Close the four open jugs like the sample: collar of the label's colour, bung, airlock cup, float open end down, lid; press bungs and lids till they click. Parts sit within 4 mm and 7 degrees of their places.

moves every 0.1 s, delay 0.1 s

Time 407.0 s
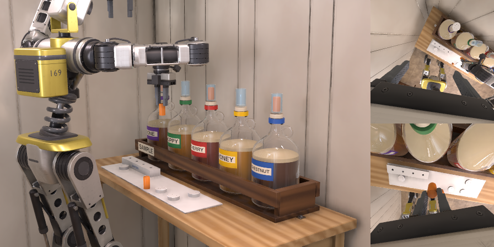C511 R478568739500600500583500444024e510517674 L431485791500600500576500435110e368458771

R512452515
R514454518
R517456521e493478516
R521461525e492480518
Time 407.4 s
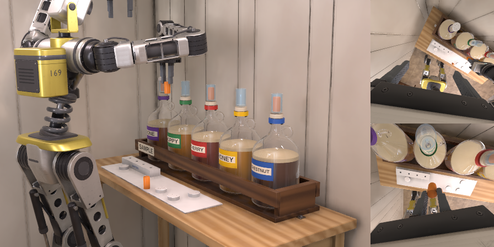C511 R483550745500600500583500444024e509511678 L431485791500600500576500435110e368458771

R525468529e489478522
R528481532e488481523
R529492533e488490525
R524501527e491498522
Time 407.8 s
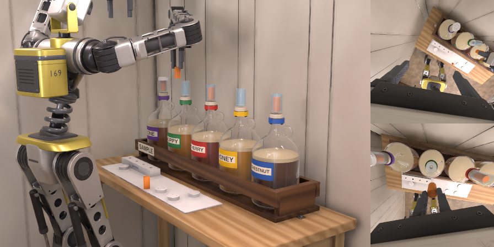C511 R494538758499600500583500444024e505501687 L431485791500600500576500435110e368458771

R518506519e494502515
R510506509
hold
hold
